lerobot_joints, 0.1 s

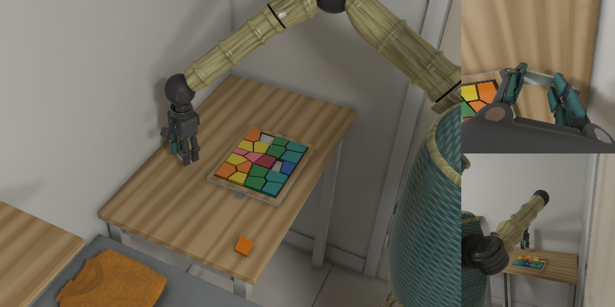R joints 119 8 37 82 -46 -54 -24, 842 -3 61, 0 0 -100, 94 -35 0, 51. Torso joints 636. Base. Camera 28 978 1173, 41 -63 -66, -84 -55 -1
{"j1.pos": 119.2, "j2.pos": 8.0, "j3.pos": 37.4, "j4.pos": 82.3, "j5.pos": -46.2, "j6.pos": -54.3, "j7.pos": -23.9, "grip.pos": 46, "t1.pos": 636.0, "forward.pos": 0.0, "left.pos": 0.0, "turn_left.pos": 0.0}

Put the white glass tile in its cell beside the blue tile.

{"j1.pos": 124.3, "j2.pos": 9.4, "j3.pos": 33.6, "j4.pos": 91.2, "j5.pos": -44.8, "j6.pos": -49.5, "j7.pos": -11.2, "grip.pos": 44, "t1.pos": 635.4, "forward.pos": 0.1, "left.pos": 0.0, "turn_left.pos": 0.0}
